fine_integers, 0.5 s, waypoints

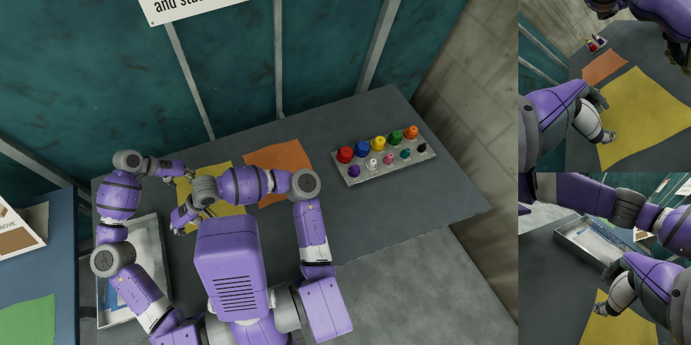R 438 124 98, -1 0 -100, 0 100 0, 45, tips 14 17 124, 24 77 125, 6 77 125, -10 40 66. L 617 124 98, 0 0 -100, 1 100 0, 45, tips 15 -16 125, 24 -76 125, 6 -77 125, -10 -40 66. Base. Camera 91 -78 989, 46 -8 -88, -30 -95 -8
43772,12427,9768,-60,-31339,10,4460,1445,1708,12447,2396,7665,12508,629,7670,12500,-992,4027,6616,61701,12357,9786,-81,-31395,-56,4519,1486,-1648,12468,2385,-7642,12528,622,-7692,12525,-997,-4017,6568,0,0,0

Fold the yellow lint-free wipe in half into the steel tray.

47632,6621,6474,-66,-31413,49,4477,1456,1684,12448,2393,7672,12505,626,7677,12497,-994,4008,6600,65468,7342,6346,-81,-31394,-54,4478,1505,-1714,12383,2381,-7648,12525,617,-7732,12522,-996,-4002,6582,4,-2,1
